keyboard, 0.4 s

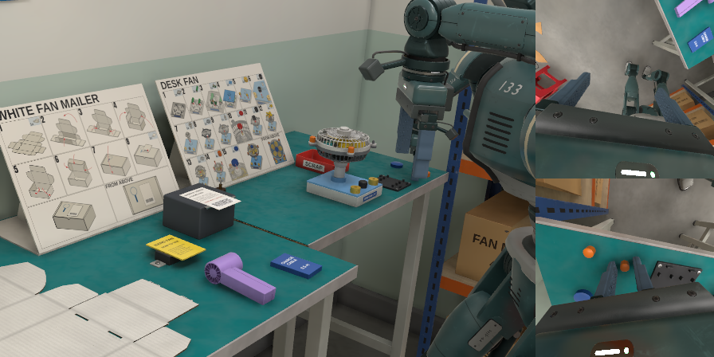R 464 663 2043, 0 100 0, -21 0 -98, 28. L 243 334 1113, 0 100 0, -4 0 100, 110. Base. Camera 679, 3 33 94, 100 -8 0

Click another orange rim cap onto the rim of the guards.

R> r1 x28
